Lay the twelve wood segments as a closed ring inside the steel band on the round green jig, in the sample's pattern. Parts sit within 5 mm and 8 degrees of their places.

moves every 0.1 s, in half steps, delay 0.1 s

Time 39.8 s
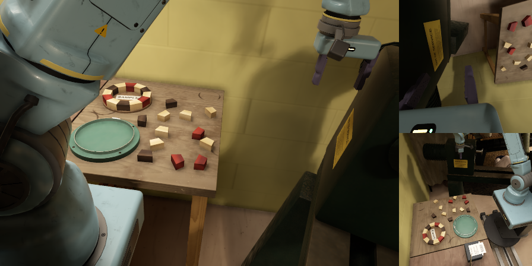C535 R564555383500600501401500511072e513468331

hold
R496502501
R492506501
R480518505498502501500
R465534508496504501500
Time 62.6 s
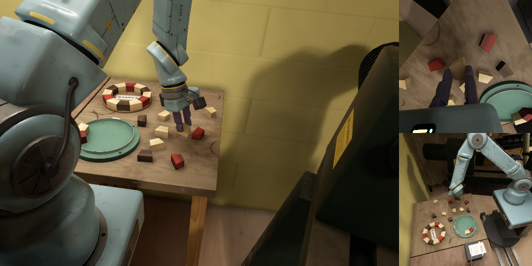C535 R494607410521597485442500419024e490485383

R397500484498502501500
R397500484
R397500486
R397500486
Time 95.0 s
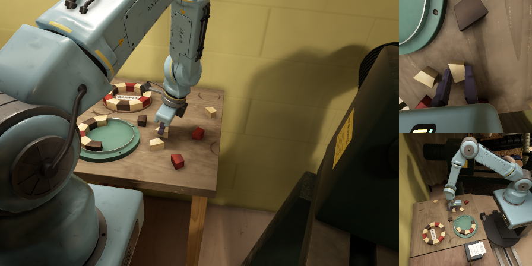C535 R482621431475597506523500597024e495499391

R466460476500482500500
R446444462500472500500
R423442445500460500500
R411456434498452501500
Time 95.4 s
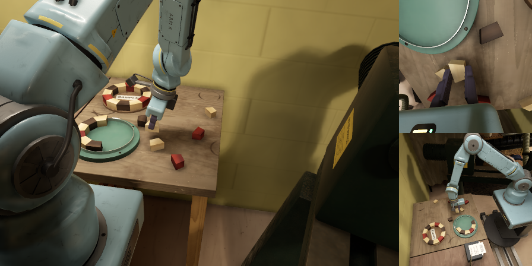C535 R473612424474597502507499600024e491492388

R403476431498450501500
R407492431500452500500
R425502444500460500500
R445506458498470501500
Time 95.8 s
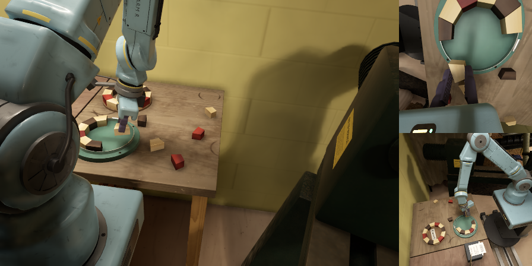C535 R454608410475597493471500596024e480483385

R469512477498482501500
R486516490500492500500
R497512497
R499506498
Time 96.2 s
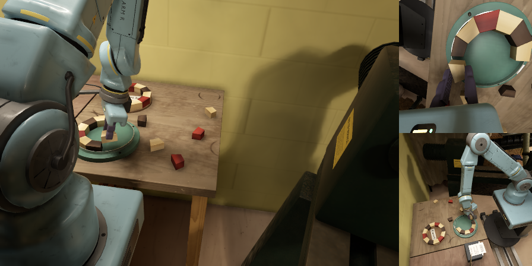C535 R448610405476597490460500592024e475484388

hold
hold
hold
R500508500
R502518499
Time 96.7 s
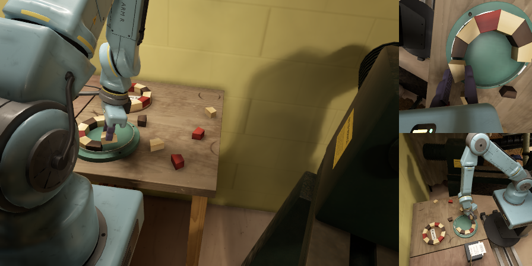C535 R448611405476597490460500592024e475484388

R500524500
R497522499
R497518497
R498514494
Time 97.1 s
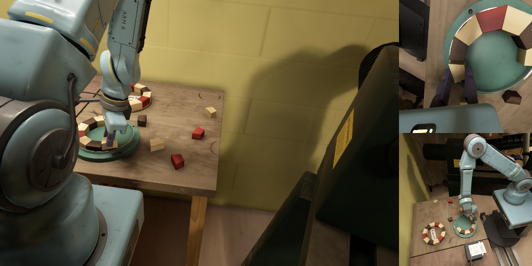C535 R447616405476597490461500592024e475488391

R499510496
R499508498
hold
hold
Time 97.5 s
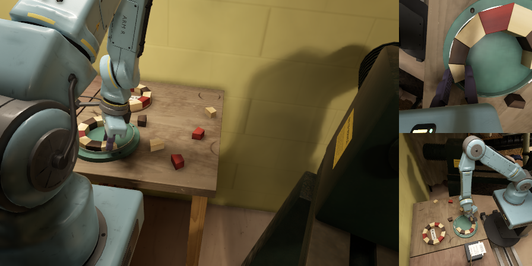C535 R447618404476597490461500592024e475490393

hold
R500500500500502500511
hold
hold
hold
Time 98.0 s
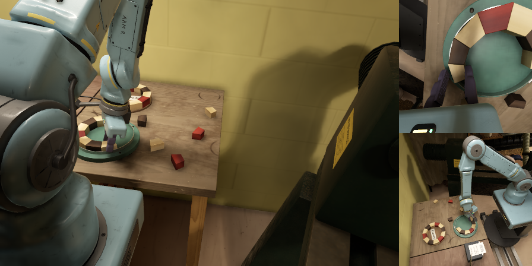C535 R447618404476597490461500592035e475490393

hold
hold
R503492503500498500500
R513482508500494500500
R536468517502488495500
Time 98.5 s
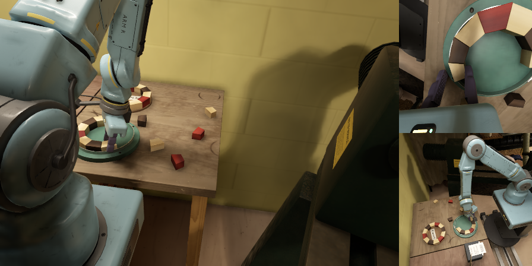C535 R448617405476597490460500592035e475490392

R558464526504480492500e516472473
R579474536506472492500
R596490542506468492500
R603498544507466489500
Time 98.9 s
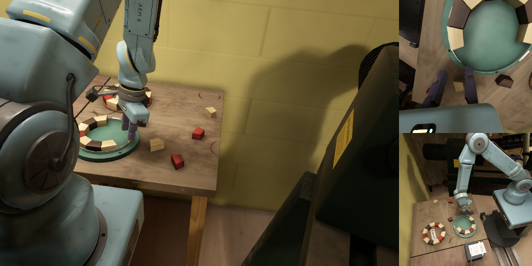C535 R462611411483598490445499584035e479485388

R602502542509464488500
R605502543509464490500
R602502542509466490500
R600502543512466492500
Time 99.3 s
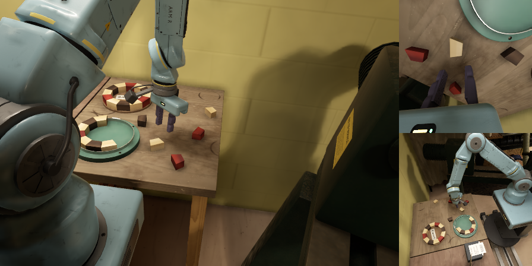C535 R484611420493599492425500567035e487487386

R593502541510468492500
R580508533509474495500
R560512525507480495500
R533518514505488496500
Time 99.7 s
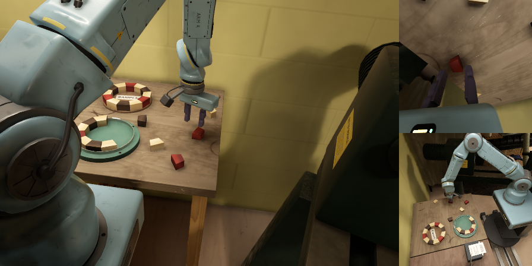C535 R503612428498600498413499549035e497492385

R511520507
R503516501
R502508499
hold
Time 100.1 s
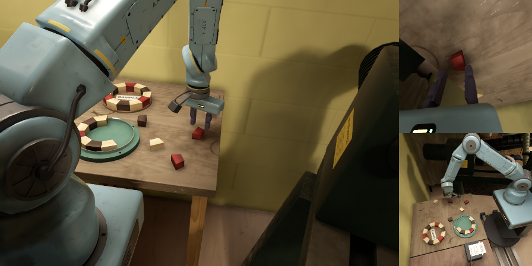C535 R506615429500600500411500546035e500496386

hold
R498510501
R499520498
R499526498
R502526499
